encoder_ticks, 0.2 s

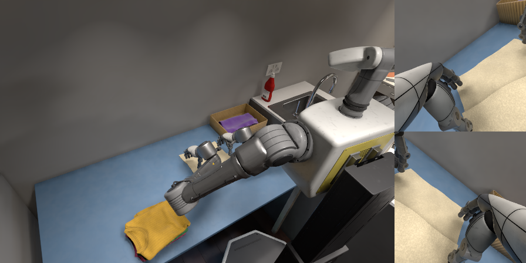R joints 43 15 -83 87 4 -69 85, 562 81 61, 2 1 -100, 98 19 2, 80, tips 11 3 134, 25 99 136, 6 99 135, -11 99 131. L joints 12 48 -53 108 -2 -63 79, 532 289 62, 3 0 -100, -98 -19 -3, 78, tips 11 -4 134, 25 -98 136, 6 -98 135, -12 -98 131. Torso joints 905. Base. Camera -293 676 1081, 68 -32 -66, -38 -92 5
2535,2217,1103,3037,2098,1258,3019,80,11,3,134,25,99,136,6,99,135,-11,99,131,2185,2589,1440,3279,2030,1326,2943,78,11,-4,134,25,-98,136,6,-98,135,-12,-98,131,905,0,0,2048

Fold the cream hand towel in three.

2562,2202,1116,2977,2125,1297,3002,68,12,11,134,25,91,136,6,93,135,-11,94,131,2222,2584,1445,3235,2065,1347,2926,70,12,-9,134,25,-93,136,6,-92,135,-12,-93,131,905,0,0,2048
